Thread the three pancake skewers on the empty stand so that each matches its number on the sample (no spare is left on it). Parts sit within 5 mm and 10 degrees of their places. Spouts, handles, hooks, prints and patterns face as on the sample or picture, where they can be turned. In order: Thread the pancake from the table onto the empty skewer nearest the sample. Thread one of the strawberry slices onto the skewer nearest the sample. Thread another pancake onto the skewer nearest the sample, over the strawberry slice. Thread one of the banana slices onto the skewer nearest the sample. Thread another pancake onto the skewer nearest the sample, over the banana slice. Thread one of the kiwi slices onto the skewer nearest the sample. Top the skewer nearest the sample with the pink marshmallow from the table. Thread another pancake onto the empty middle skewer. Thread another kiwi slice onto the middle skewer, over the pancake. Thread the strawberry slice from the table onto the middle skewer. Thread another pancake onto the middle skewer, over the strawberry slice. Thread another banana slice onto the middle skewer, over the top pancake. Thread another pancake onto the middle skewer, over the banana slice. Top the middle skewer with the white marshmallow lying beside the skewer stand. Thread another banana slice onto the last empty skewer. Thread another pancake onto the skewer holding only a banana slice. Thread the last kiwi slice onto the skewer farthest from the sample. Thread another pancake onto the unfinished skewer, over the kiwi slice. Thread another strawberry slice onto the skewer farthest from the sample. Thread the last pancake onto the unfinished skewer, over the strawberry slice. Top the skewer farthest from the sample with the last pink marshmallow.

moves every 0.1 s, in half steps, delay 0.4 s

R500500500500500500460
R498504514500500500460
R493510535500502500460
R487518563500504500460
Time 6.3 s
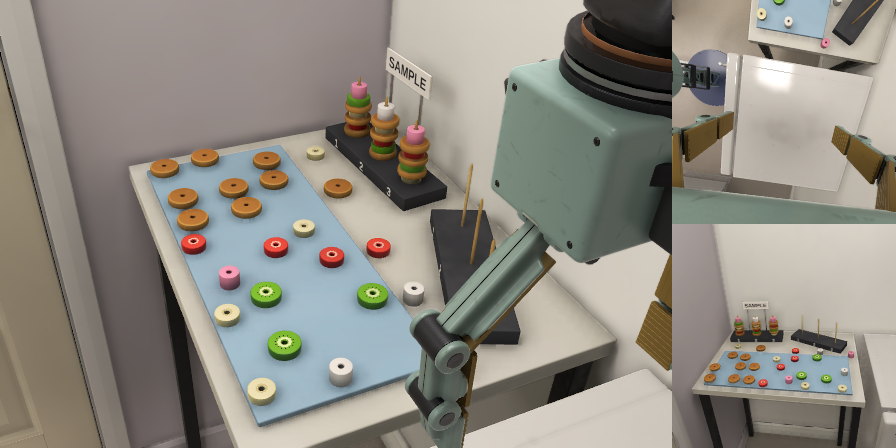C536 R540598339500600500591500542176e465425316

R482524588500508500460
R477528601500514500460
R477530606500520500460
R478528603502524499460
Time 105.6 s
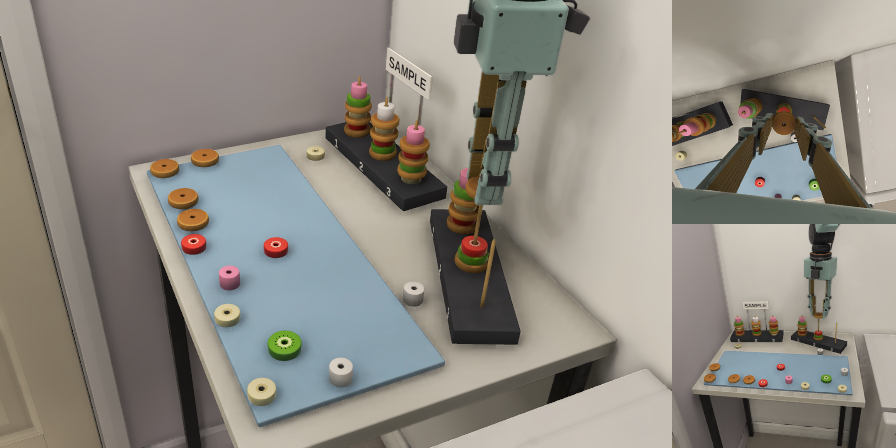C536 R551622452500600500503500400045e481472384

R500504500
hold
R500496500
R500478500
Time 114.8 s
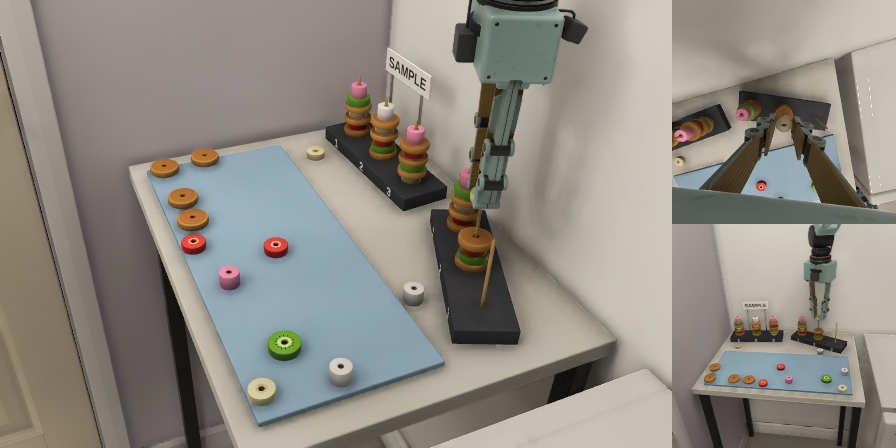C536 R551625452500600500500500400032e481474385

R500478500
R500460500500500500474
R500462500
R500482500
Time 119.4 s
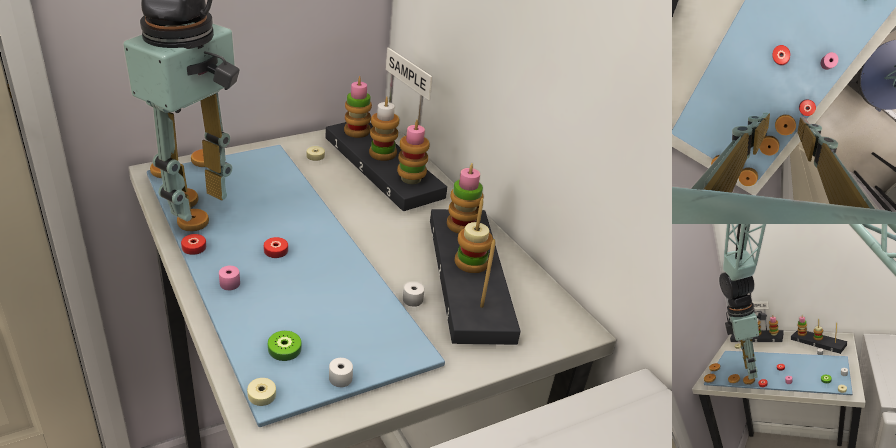C536 R451648478502600500438501421058e427467414

hold
R500514500
R500530500
R500538500
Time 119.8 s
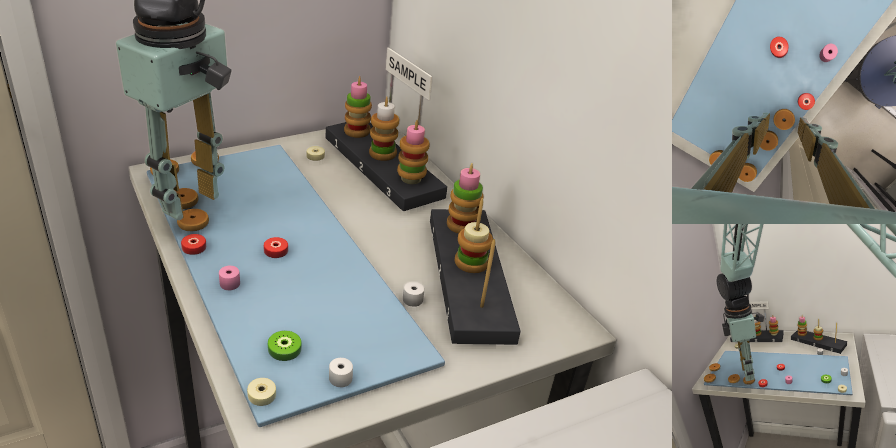C536 R450648479501600500438500422058e427467414

R500530500500500500488
R500516500
R500508500
hold
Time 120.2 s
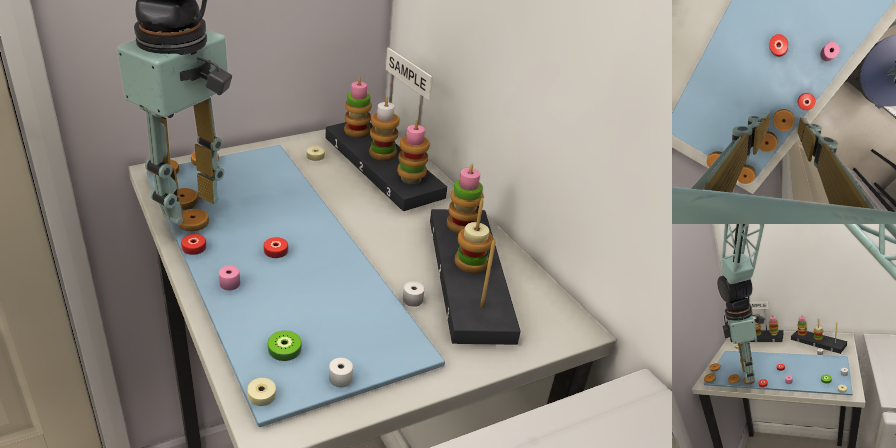C536 R449651478500600500438500421058e427469415

R500502500
hold
hold
hold
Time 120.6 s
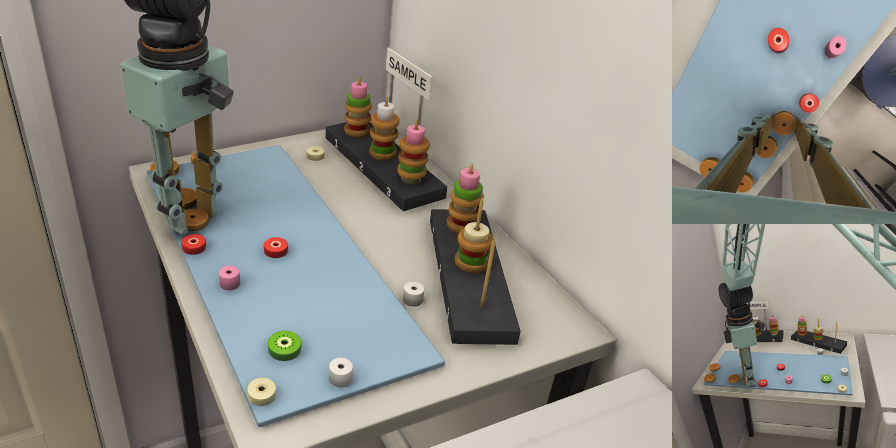C536 R449655479500600500438500421047e428472417

hold
R504478498
R512456496
R539442489
R571448482500498500500
R596458476501496502500
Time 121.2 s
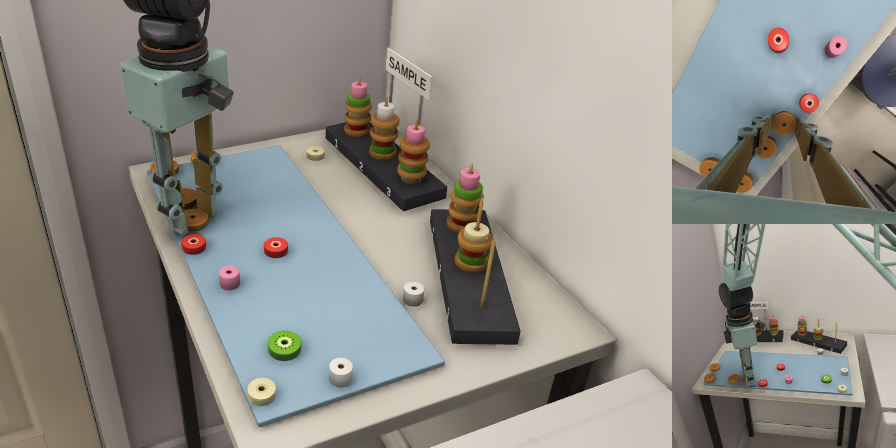C536 R449655478500600500438500421047e428472417

R605466474500494500500
R605470474498492501500
R605472472497492499500
R606470471499492498500
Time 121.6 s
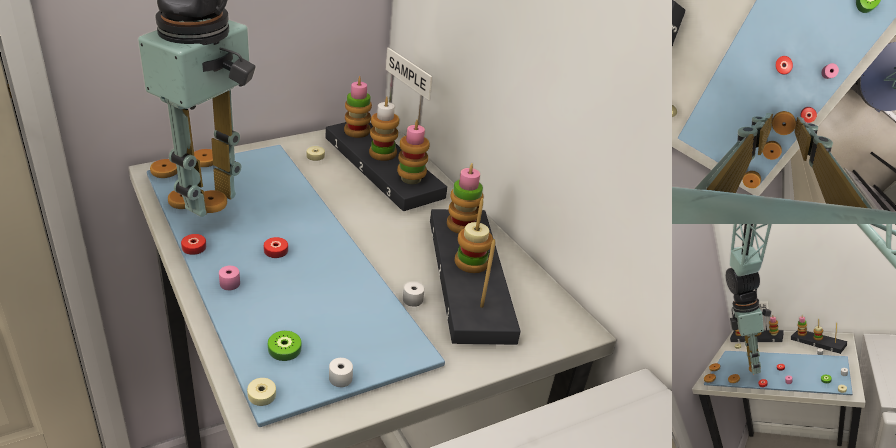C536 R460644476500600500439500421047e431466411

R607472473499492498500
R607472473499492498500
R605472474501492497500
R605470474500492496500
